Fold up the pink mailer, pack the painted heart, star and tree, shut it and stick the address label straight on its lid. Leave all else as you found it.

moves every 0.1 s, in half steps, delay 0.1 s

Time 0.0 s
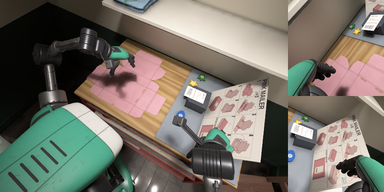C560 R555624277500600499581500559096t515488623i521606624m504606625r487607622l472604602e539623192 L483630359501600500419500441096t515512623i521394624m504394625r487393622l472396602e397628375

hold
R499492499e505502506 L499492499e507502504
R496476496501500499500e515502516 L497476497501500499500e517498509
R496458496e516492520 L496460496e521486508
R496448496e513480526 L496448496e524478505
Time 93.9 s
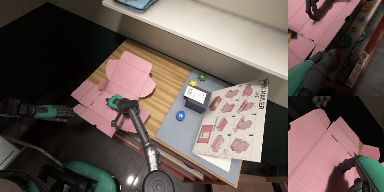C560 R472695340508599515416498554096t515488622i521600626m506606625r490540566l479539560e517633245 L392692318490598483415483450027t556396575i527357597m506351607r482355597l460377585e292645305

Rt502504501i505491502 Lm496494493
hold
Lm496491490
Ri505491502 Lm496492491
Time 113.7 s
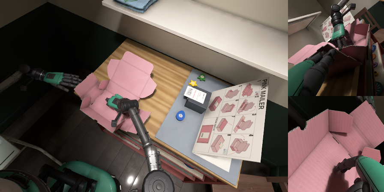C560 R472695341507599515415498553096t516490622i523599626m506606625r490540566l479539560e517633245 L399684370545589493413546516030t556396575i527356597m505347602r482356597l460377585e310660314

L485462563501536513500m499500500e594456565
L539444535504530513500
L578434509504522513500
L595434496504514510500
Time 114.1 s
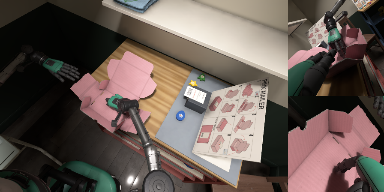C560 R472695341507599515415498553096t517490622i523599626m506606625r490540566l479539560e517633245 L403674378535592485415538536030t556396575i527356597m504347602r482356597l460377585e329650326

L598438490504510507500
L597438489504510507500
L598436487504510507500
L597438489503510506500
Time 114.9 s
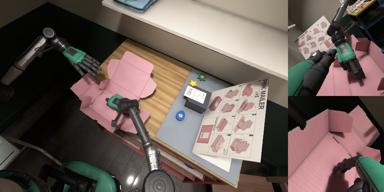C560 R472695341507599515415498553096t517490622i523599626m506606625r490540566l479539560e517633246 L432655374527595485417531546030t556396575i527356597m504347602r482356597l460377585e357635329

hold
hold
hold
hold
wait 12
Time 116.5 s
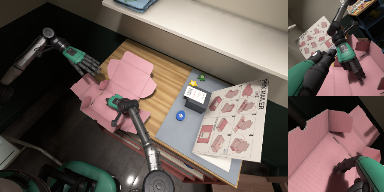C560 R472695341507599515415498553096t517490622i523599626m506606625r490540566l479539560e517633246 L431655374527595485417531546030t556396575i527356597m504347602r482356597l460377585e356635329

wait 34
Lt505503501i500503503m500501501
Lt521524515i499511512m501509509r501514512l500501501
Lt519553533i498525522m502525518r503559523l504530518
Lt493581546i497533523m502531519r506595497l514570510
Lt448591536i498525515m501532514r506584461l518578479
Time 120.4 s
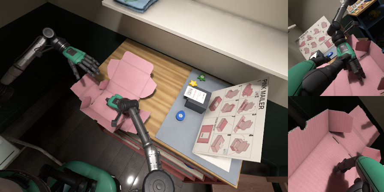C560 R472695341507599515415498553096t517490622i523599626m506606625r490540566l479539560e517633246 L431655374527595485417531546054t575443606i525379617m506369619r484415619l467409603e356635329

Lt446567518i499515507m501521507r506545448l512552458
Lm500515503l508517467
Lt486515497l504501488
Lt493506498r500501496l502500495
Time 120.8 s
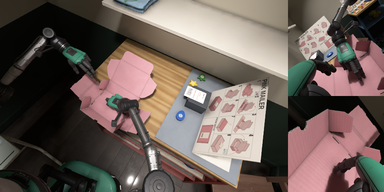C560 R472695341507599515415498553096t517490622i523599626m506606625r490540566l479539560e517633246 L431655374527595485417531546096t522509624i524394624m506393625r490459568l478462563e356635329

Ri501493502 Lt493503499l501499496
Lr500500499
Ri501492502 Ll500500499
Ri502493501
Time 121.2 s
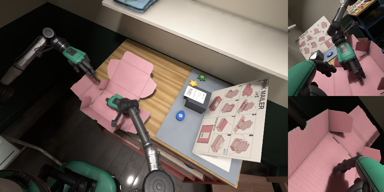C560 R472695341507599515415498553096t516490622i523598626m506606625r490540566l479539560e517633245 L431655374527595485417531546096t515512623i524394624m506394626r490460566l479461560e356635329

Ri502494501
hold
Ri502495501
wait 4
L514508503506502503500t500499500i500503501m500501500
L527514502511502509500t500494502i500512502m500507500
L532516502512502510500t500488502i500516502m500512500
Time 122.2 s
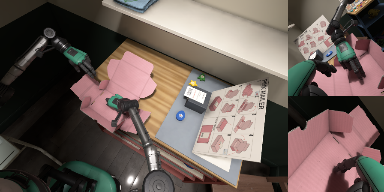C560 R472695341507599515415498553096t516490622i523599626m506606625r490540566l479539560e517633245 L434656374524596488417527548096t515511623i524398625m506396626r490460566l479461560e359634329

L531516501512502510500t500486501i500513500m500511500
L531516501512502510500i500510500m500511500
L531516501512500510500i500510500m500512500
L532516502511500509500i500512500m500512500
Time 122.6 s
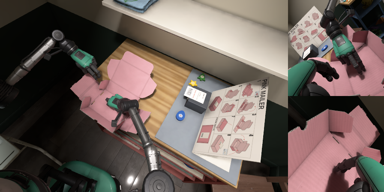C560 R472695341507599515415498553096t516490622i523599626m506606625r490540566l479539560e517633245 L440659374517599497415516551068t515496626i524415626m506411626r490460566l479461560e365632327

L531516501511502509500t500498498i500510500m500512500
L530518502511502509500t500492500i500504500m500505500
L527520502511502509500t500489500i500503500m500505500
L524522502508502509500t500489500m500504500
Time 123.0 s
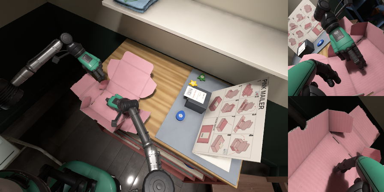C560 R472695341507599515415498553096t516490622i523599626m506606625r490540566l479539560e517633246 L446663375510599505415506553053t515490625i524424626m506421626r490460566l479461560e372630325

L518524502507500507500t500499499i500503499m500503499
L514526503507500504500t501488499i499508499m500509498r500500498l500500498
L511528503t500497500i500499500m500501500r500500501l500500499
L507526502501500501500t501492500i500502500m500503500r500500499
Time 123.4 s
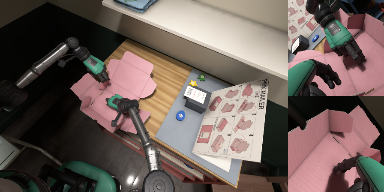C560 R472695341507599515415498553096t516490622i523599626m506606625r490540566l479539560e517633245 L449668375507599509416501554036t515480624i523429625m506429624r490460565l479461559e375631324

L504526502t500502500i501496500m500496501r500500501l500500501
L503526503
L503526503
Ri503495501 L500526503t500501500
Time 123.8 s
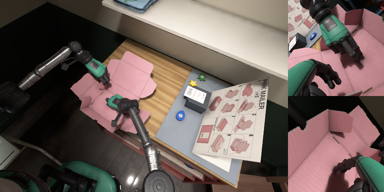C560 R472695341507599515415498553096t516490622i523599626m506606625r490540566l479539560e517633246 L449673375506599509415500553041t515481624i524426625m506425625r490460566l478461559e375633324

L501526501
L500528503
L501524501
Ri502494501 L500516503
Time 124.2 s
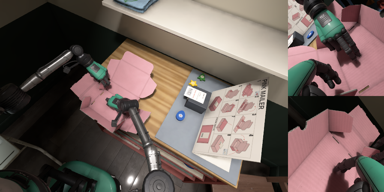C560 R472695341507599515415498553096t517490623i524599626m506606625r490540566l479539560e517633246 L449679375506599509415500553042t515482624i524425625m506425625r490460566l478461560e374636324

hold
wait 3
Ri502493502
hold
Ri501492502
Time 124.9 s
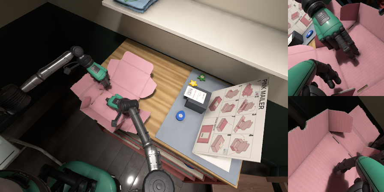C560 R472695341507599515415498553096t517490622i523599626m506606625r490540566l479539560e517633246 L449679375506599509415500553042t515482624i524425625m506425625r490460566l478461560e374636324

hold
Ri502493501
Ri502494501
Ri502495501
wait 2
Lt500496500i500504500m500504500
Ri502495501 Lt500495500m500505500
Li500504500m500505500
Lt500496500i500504500m500505500
